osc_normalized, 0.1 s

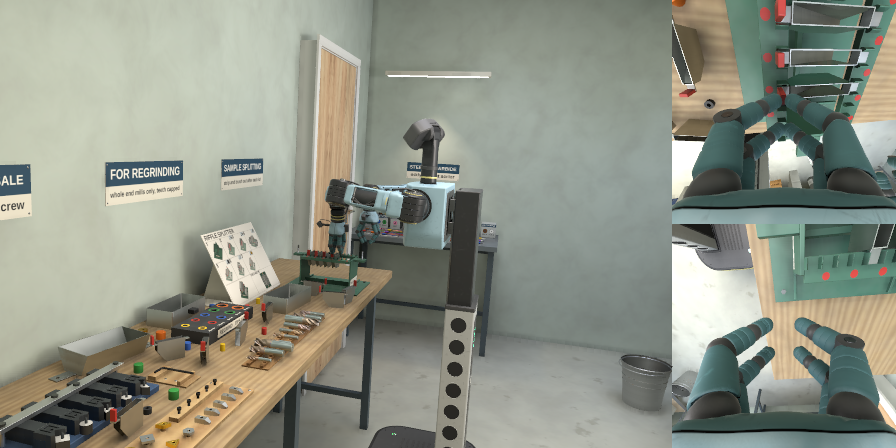R 350 -306 199, 0 0 -100, 100 -5 0, 21, tips 19 -19 131, 19 19 131, -19 19 131, -19 -19 131. L 440 -131 168, 2 -16 -99, 2 -99 16, 2, tips 19 8 131, 19 -10 130, -19 -6 131, -19 6 130. Base. Camera -247 2139 623, 29 -95 -14, -95 -30 5

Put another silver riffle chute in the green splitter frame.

[0.028, 0.112, -0.007, 0.000, 0.000, 0.000, 0.62, 0.000, 0.000, 0.000, 0.000, 0.000, 0.000, 0.000, 0.000, 0.000, 0.000, 0.000, 0.000, 0.012, 0.112, 0.022, 0.017, -0.003, 0.014, 0.84, 0.000, 0.012, 0.002, 0.000, -0.017, 0.002, 0.000, -0.018, 0.001, 0.000, 0.018, 0.001, 0.000, 0.000, 0.000]
